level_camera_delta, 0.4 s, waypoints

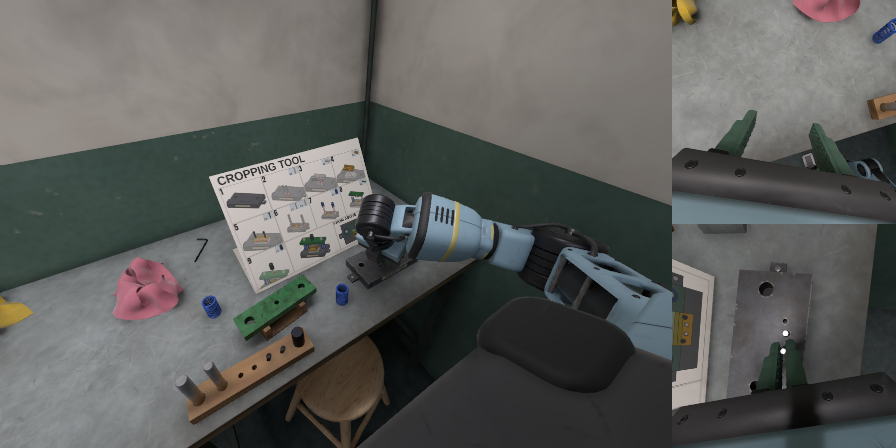R 132 501 468, 26 91 31, 78 -1 -63, 6. L -469 400 43, -5 89 46, 99 0 10, 68. Base. Head -32 39. Camera 545, 0 63 78, 100 0 0

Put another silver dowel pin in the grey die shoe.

R500500500501500500511 L500500500 B500500500 E502500
